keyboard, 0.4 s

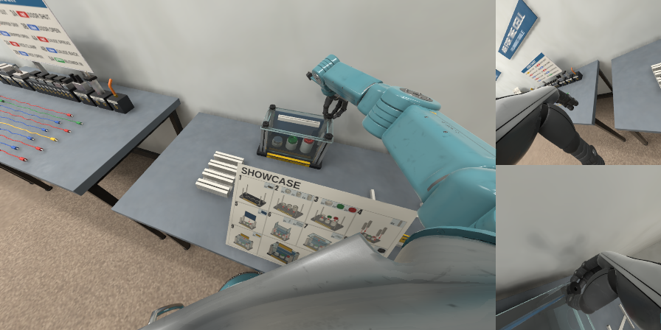R 351 425 604, 0 100 0, 97 0 23, 20, tips 15 29 124, 25 64 125, 6 65 125. L -479 177 141, 0 100 0, 34 0 -94, 96, tips 15 12 123, 21 -106 124, 4 -106 125. Base. Head -20 52. Camera 1390, 0 79 62, 100 0 0

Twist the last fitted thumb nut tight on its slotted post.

R> q33 z5 thumb 0 -10 2 index 1 7 1 middle 0 7 2
